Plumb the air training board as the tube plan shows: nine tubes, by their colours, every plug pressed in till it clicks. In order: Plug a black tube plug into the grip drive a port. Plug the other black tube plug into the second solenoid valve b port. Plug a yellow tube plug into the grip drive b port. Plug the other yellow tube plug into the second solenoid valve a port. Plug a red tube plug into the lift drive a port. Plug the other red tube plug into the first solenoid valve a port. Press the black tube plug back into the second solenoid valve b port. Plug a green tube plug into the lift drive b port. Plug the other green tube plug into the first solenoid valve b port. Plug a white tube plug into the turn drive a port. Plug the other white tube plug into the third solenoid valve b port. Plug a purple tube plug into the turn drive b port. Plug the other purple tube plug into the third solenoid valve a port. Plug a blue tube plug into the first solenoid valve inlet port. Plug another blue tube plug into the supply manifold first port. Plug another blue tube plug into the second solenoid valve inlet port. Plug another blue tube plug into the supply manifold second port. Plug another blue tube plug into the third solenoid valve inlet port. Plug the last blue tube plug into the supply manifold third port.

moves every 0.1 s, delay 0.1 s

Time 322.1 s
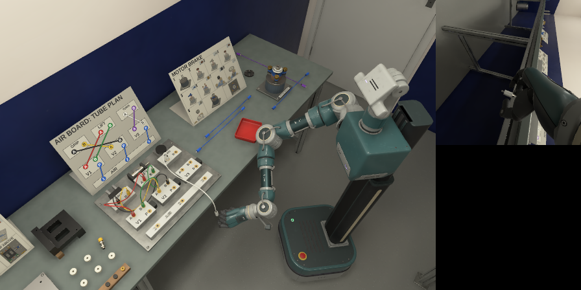C552 R506839417443558558430502429017t517524607i517569608m507543574r490541566l479539560e559783485

R487503511
R491502509
R496501505
R499500502
hold
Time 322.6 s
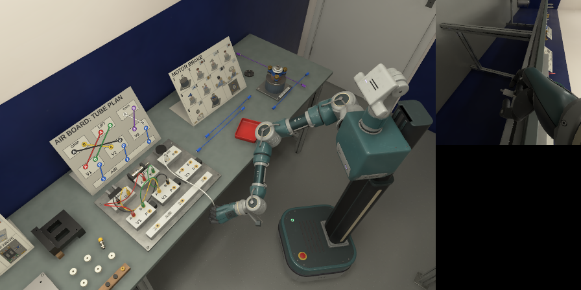C552 R498840422445560558429502430017t517524607i517569608m507543574r490541566l479539560e558782488

hold
hold
Rt501505500i501495500
hold
Ri500495500
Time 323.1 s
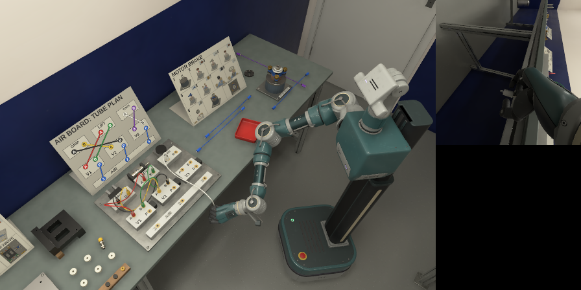C552 R498840422444560558429502430015t517525607i517568608m507543574r490541566l479539560e558782488

Rt500502500i500495500
Ri500495500
Rt500502500i501495500
Rt500503500i501495500
Rt500504500i501495500
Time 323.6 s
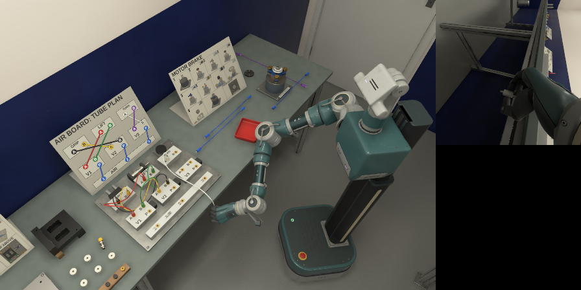C552 R498840422445560558429502430006t517530607i518560608m507543574r490541566l479539560e558782488

Rt500504500i500495500
Rt500502498i500497498
Rt501509495i502491495m500500497r500500498l500500498
Rt502515492i503486491r500500497
Rt502517491i503485490m500500497r500500497l501500497
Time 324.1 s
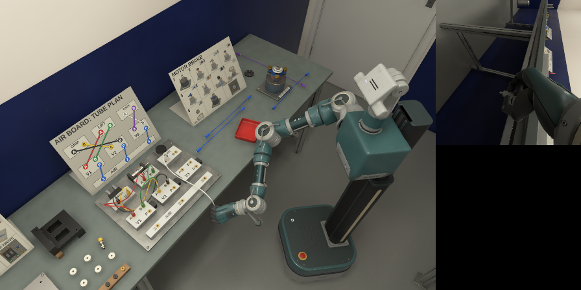C552 R498840422445560558429502430002t517533607i519556608m507543574r490540565l479539559e558782488

Rm500500497r500500497
R506497495i503484490m500500497r500500497l501501497
R515493488m500500497r500500497
R524484481m500500497r500500497l500500498
R528472480500499500500m500500497r500501497l500500498e496494492
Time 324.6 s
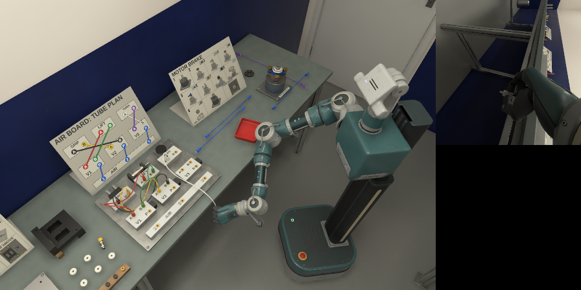C552 R500839420445560558429502430001t518533607i519556608m507543568r490540561l479540555e559783487

R524461486500497500500e492487499
R515452495500496500500m500500497r500501498l500501498e489481508
R508447503500496501500e488478514
R505445505500496501500e488476515
R503446507501495501500m500501499r499501499l500501499e489475516
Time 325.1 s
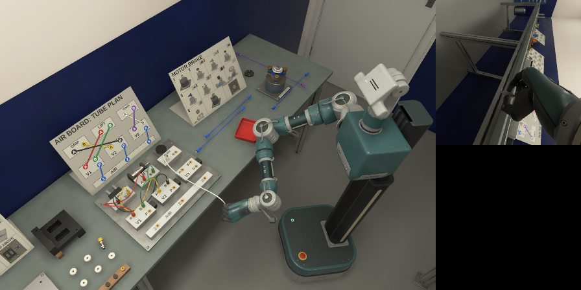C552 R510819415441560554433501426001t518533607i519556608m507543564r490541557l479540552e555776489

R500446510501495500500e490474519
R495450516500495500500e493475525
R488454523500494501500e496474532
R481462530500494501500e500476539
R475471536500495501500e505480543
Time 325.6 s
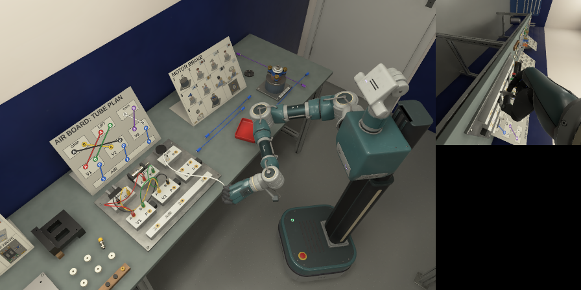C552 R508792422435559548441501419002t518533607i519556608m507544563r490542556l478541551e550763501

R470481539500496500500e509483544
R468488541500496500500e512485542
R467493541500496501500
R467495541500496501500
R466495541500496501500
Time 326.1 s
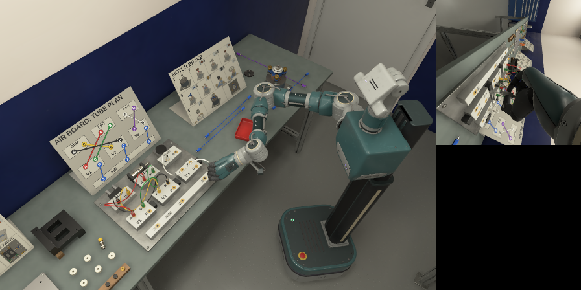C552 R492783442431558543448500415002t518533607i519556608m507544563r490542556l478541551e555754523

R466495541500496501500
R466497542500496501500
R467500541500496501500e513490521
R473511534500497500500
R482528522500498500500
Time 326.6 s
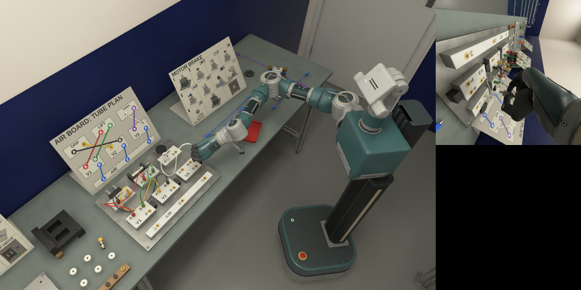C552 R474782464427557538454500411002t518533607i519556608m507544563r490542556l478541551e563750536

R492538511
R498536503
R501524500
R502511499
hold
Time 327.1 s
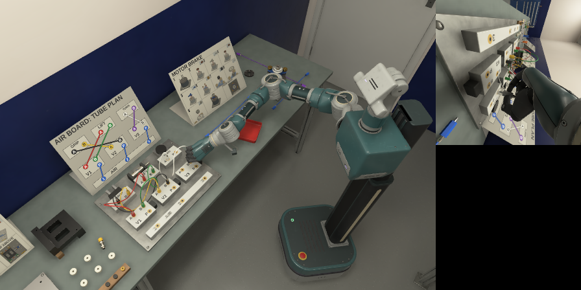C552 R468797470427558537455500411002t518533607i519556608m507544563r490542556l478541551e565756537

hold
hold
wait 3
R501504497502499503500
R501509495503499505500
R501513493503500505500
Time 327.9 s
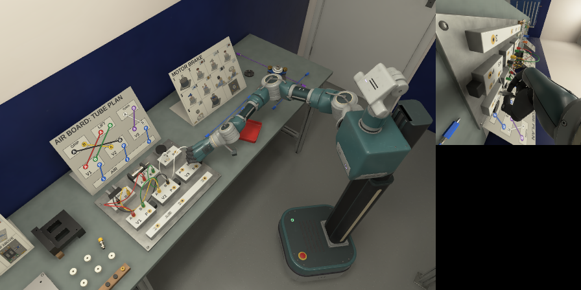C552 R468798470426556537456500410002t518533607i519556608m507544563r490542556l478541551e565757537

R501512494503500504500
R501510496
R501507499501500501500
R501505500
R502505499
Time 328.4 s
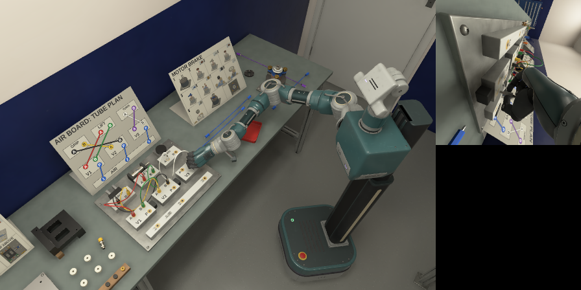C552 R468804468423551538456501410002t518533607i519556608m507544563r490542556l478541551e566762535

R501503499
R501503499
R501503499
R501504499
hold
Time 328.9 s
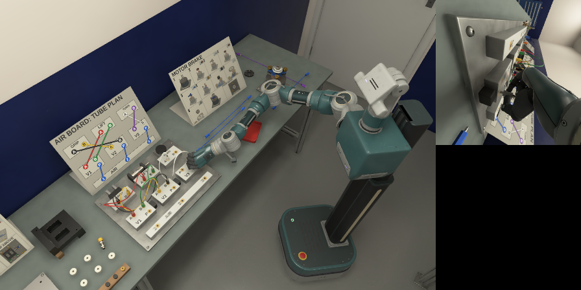C552 R468805468423550538456501410002t518533607i519556608m507544563r490542556l478541551e566763535

hold
hold
hold
hold
hold
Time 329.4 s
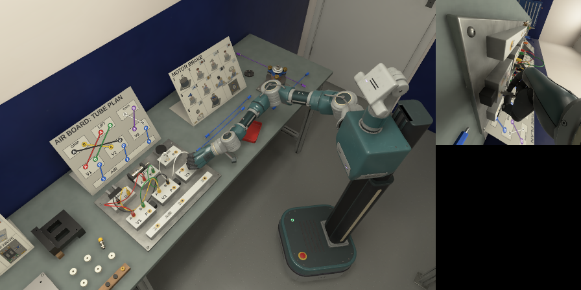C552 R468805468423550538456501410002t517533607i519556608m507544563r490542556l478541551e566763534

hold
R502502500498500501500t503519488i504482487m500501500r500501499
R503502501496500502500t503520488
R503503500496500502500
R503505500
R502507500498500501500
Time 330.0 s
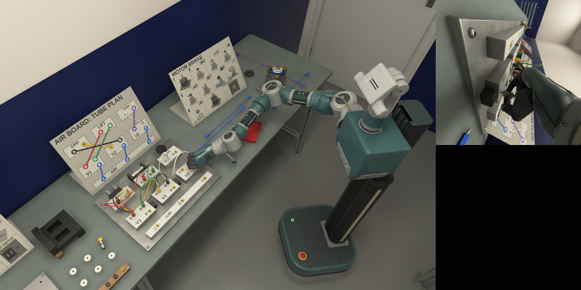C552 R468805468422550536456496410002t517533607i519556608m507545563r490543556l478541551e567765535

R502509500
R502510500499501500500
R502511500499501500500
R502512500
R502512500
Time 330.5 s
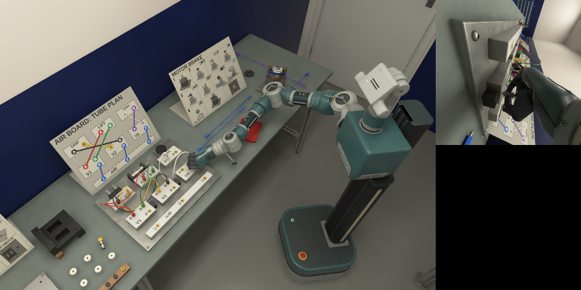C552 R469806468421550535456493411002t515534607i518556609m507545563r490543556l478541551e568767535

R501510500
R502507500
R502504500
R502501500
hold
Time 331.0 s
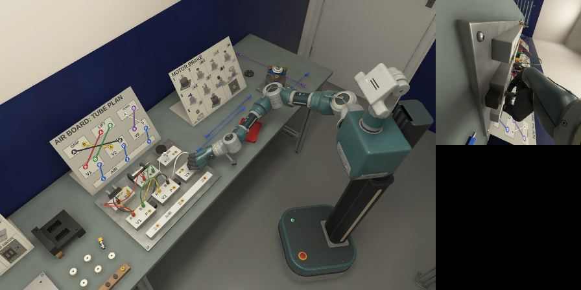C552 R469807468421550535456492411002t515534607i519556609m507545563r490543556l478541551e568767535

R502501500
hold
hold
hold
R502501500499500500500
R502503500
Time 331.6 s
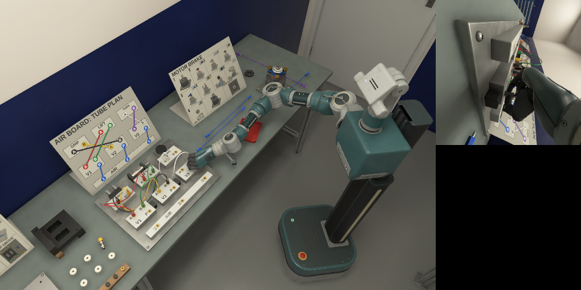C552 R469807468421550535456493411002t515534607i519556609m507545563r490543556l478541551e568767535

R502505500498500501500t506520488i504481486
R502507500498500501500
R502508501498500501500
R502510501
R502512501498500500500
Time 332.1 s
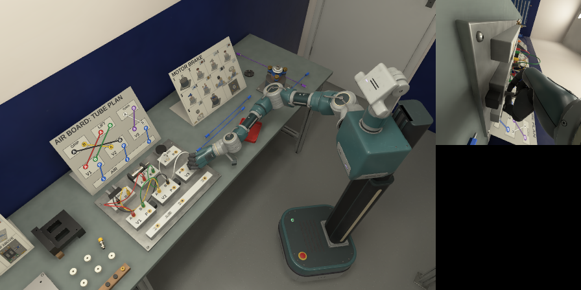C552 R469807468420550533456489411002t515534607i519556609m507545563r490543556l478541551e569769536

R502514501e502504500
R502515501t505519488
hold
hold
R502509501
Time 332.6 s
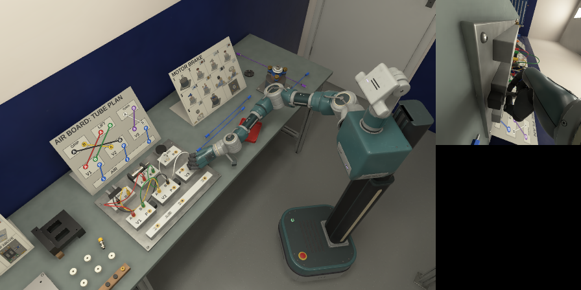C552 R469808468419549532456486411002t514534606i519557609m507545563r490543556l478541551e570769536

R502506501
hold
R502506500
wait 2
R501502500t503510495i502489494
R501500499t500500499i500499500
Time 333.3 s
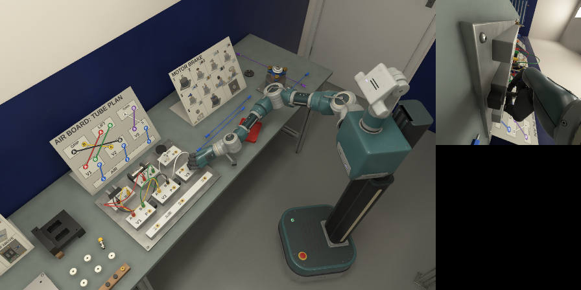C552 R469808468420550532456487411002t514535606i519557609m507545563r490543556l478541551e570769536

R501499499500500500500t500499500i500501500
Rt499498500i499502500
Rt500497500i500503500
Rt500497501i500503500
Rt501492501i499509499m500499504r500499504l500500502
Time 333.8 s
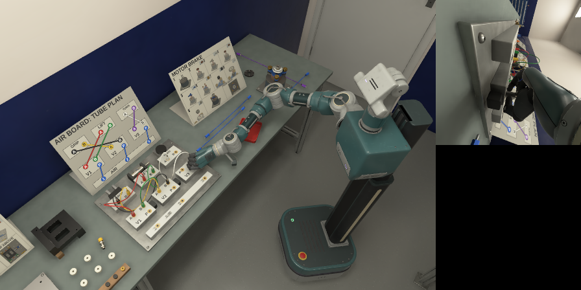C552 R469808468420550532456487411005t513532606i518559609m507545563r490543556l478541551e570769536

R503498499t502492500i498510499m500498507l500499503
R513493495t503496499i499507499m500498507r500498507l501498506
R523485490m499500506
R525468489m499500504r500500503l500500503
R521451490m500500503r500500502l500500502
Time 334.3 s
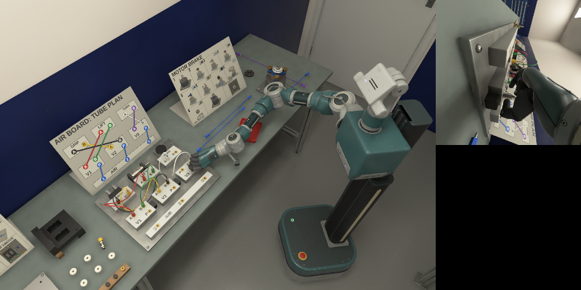C552 R473805466420550532456487411017t516525606i517569608m506543571r490541563l479539557e571768538

R516439493r500500502
R514435494e494467508
R514433497499500498500r500500502l501500501
R518434501498500494500
R524438509496499487500
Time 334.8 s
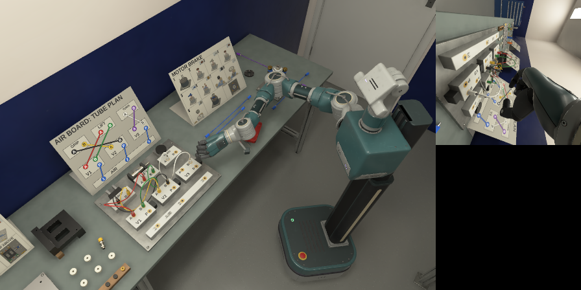C552 R482776463420551532456487411016t517525606i517569608m506543574r490541565l479539559e569754542

R531443516493498481500
R535456524491497475500
R537469528489496471500
R536477530489497470500
R535480530489497470500
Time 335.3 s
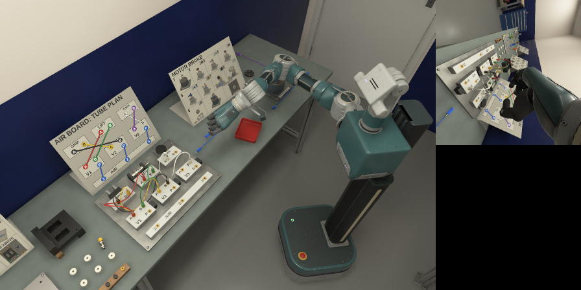C552 R498751472442579521456492411016t517525606i517570608m506543574r490541566l479539559e576737551

R535482530489497469500
R535484531488497469500
R535484531489496469500
R534484531489496469500e510496506
R532485529490497471500e509495505
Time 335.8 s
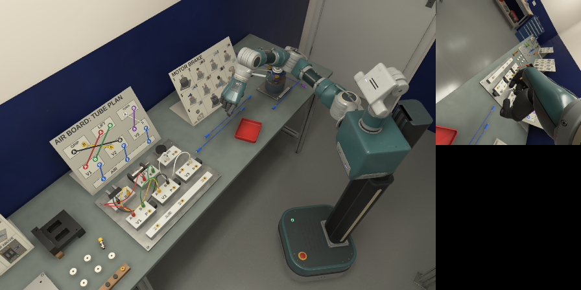C552 R518743488490599501459497409016t517525606i517570608m506543574r490541566l479539559e584733558

R530488527491498473500
R525491522493498478500
R518493516494498483500
R509497508497499490500
hold
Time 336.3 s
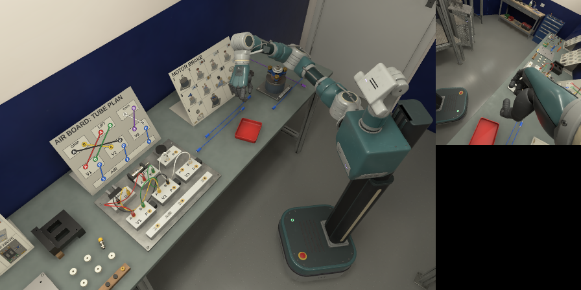C552 R533736500531594487463499407016t517525606i517570608m506543574r490541566l479539559e588732560

hold
hold
hold
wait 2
R502501498
hold
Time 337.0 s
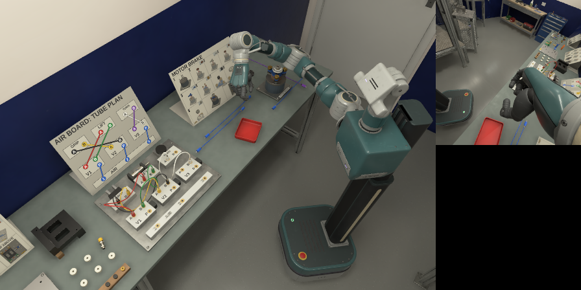C552 R534736501535593486463500407016t517525606i517570608m506543574r490541566l479539559e588732560

hold
R501499499
hold
B499499500
B497495498
B493490496
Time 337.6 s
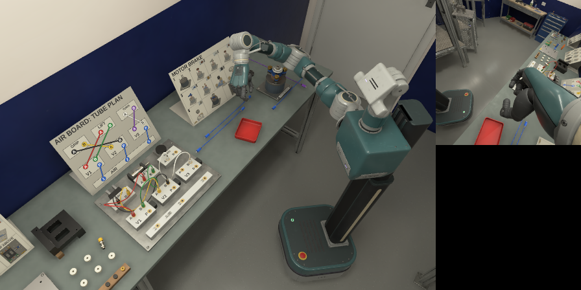C552 R534737501535593486463500407016t517525606i517570608m506543574r490541566l479539559e588732560

B488483493
B483477491
B480471488
B476467486
B473463485
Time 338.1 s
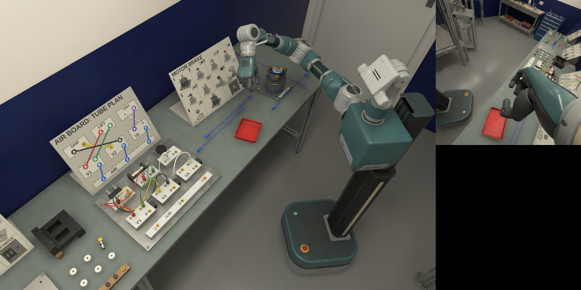C552 R543737516534593485460500408016t517525606i517570608m506543574r490541566l479539559e597732572

B470459484
B468456482
B466453480
B465451480
B463449479
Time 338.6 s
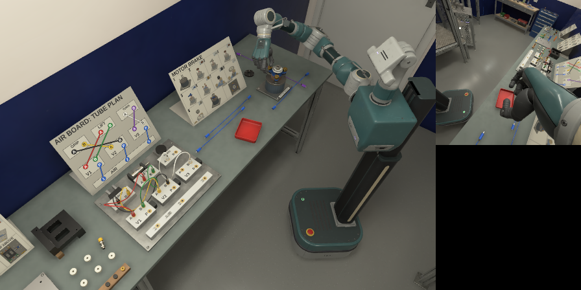C552 R561737547533593483454500411016t517525606i517570608m506543574r490541566l479539559e618732598

B462449479
B462448479
B463449479
B464450480
B465452480
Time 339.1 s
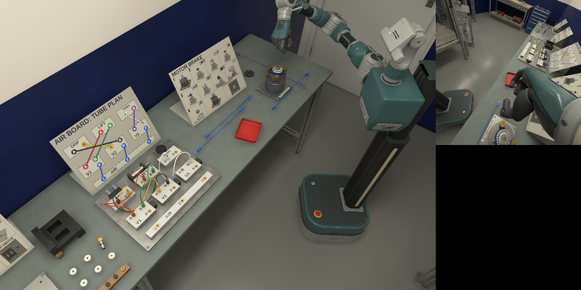C552 R586737582532593480448500415016t517525606i517570608m506543574r490541566l479539559e646732628

B466454481
B469457482
B472461484
B475465486
B478469488
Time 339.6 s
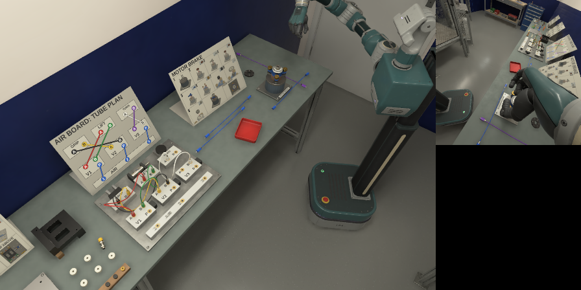C552 R608737610530593478442500418016t517525606i517570608m506543574r490541566l479539559e672732653

B482474490
B486480492
B490486494
B494491496
hold
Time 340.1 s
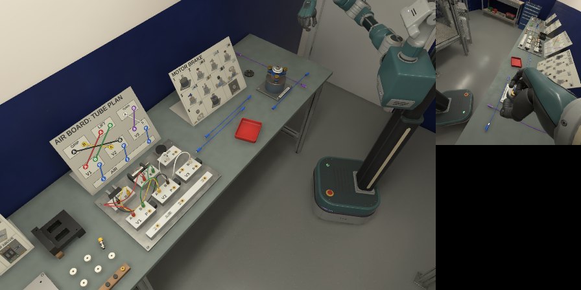C552 R620737623530593477440500420016t517525606i517570608m506543574r490541566l479539559e687732666

hold
hold
hold
hold
hold
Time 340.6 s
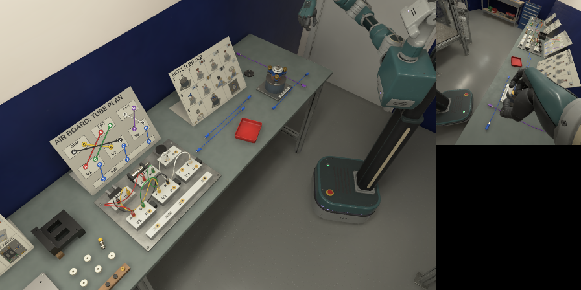C552 R620737624530593477440500420016t517525606i517570608m506543574r490541566l479539559e688732666

hold
hold
R502514498
R503530497
R504544496
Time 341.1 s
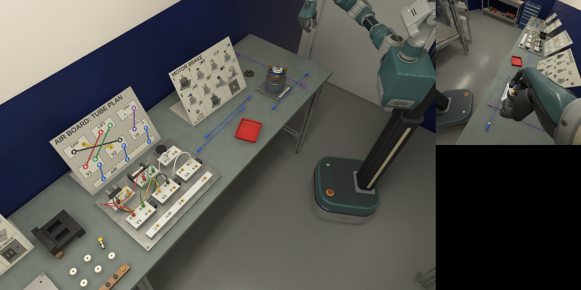C552 R620741623530593477440500420016t517525606i517570608m506543574r490541566l479539559e689733667

R505551495
R505556495
R505556496
R505556496
R505557495
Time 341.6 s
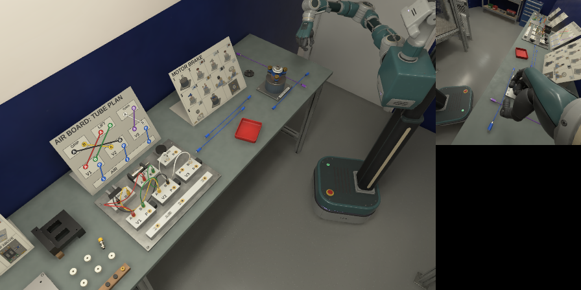C552 R623768622530593477440500420016t517525606i517570608m506543574r490541566l479539559e698739668

R505557495
R504556496
R504555496501500500500e501505500
R504554496
R504544496
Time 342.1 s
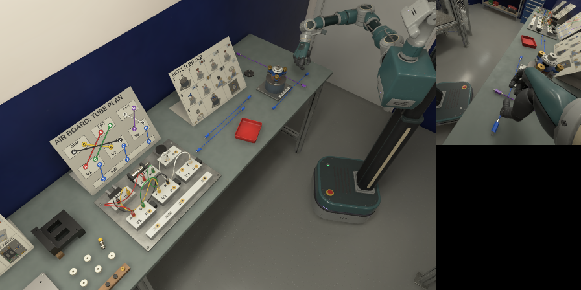C552 R625798620531593477440500420016t517525606i517570608m506543574r490541566l479539559e701743668

R504534497
R502518498
hold
hold
hold
hold
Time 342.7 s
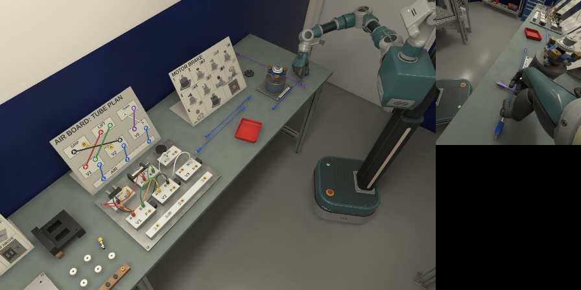C552 R625810619530593477440500420016t517525606i517570608m506543574r490541566l479539559e700746668

hold
hold
R501498499
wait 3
R500504490500502500500
R499509480500504500500
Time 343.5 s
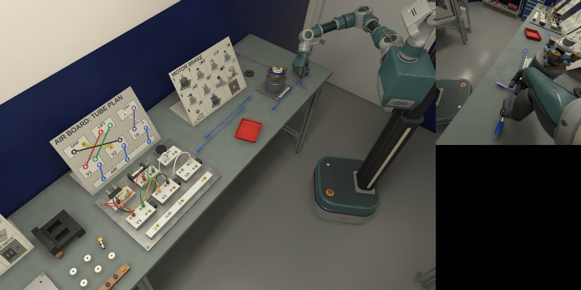C552 R625809619530593477440500420016t517525606i517570608m506543574r490541566l479539559e700746668

R499514475500504500500
R499516476500504500500
R499517484
R500515492
R501512498
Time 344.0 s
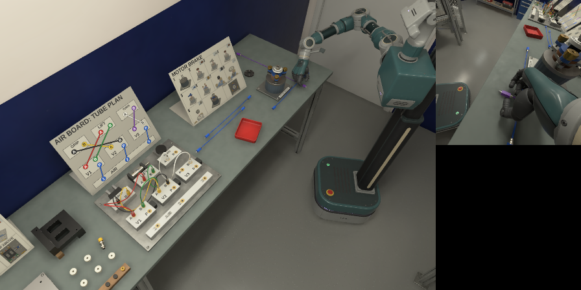C552 R625816609529592476435500424016t517525606i517570608m506543574r490541566l479539559e698749667

R501510499
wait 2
Rt500500501
Ri499500500
Rt501502500i500497500
Rt500505500i500495500
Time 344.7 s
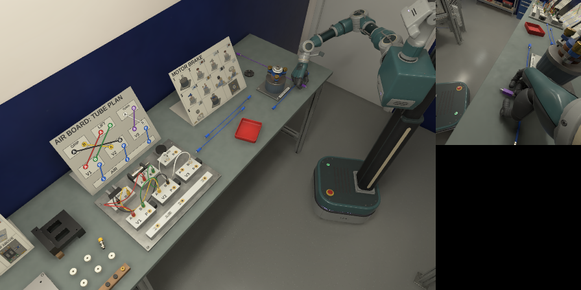C552 R625820609529593475435500424016t517525606i517569608m506543574r490541566l479539559e697750667

hold
Rt500503500i501495500
Ri501495500
Rt500502500i500495500
R501500499t500503500i500495500
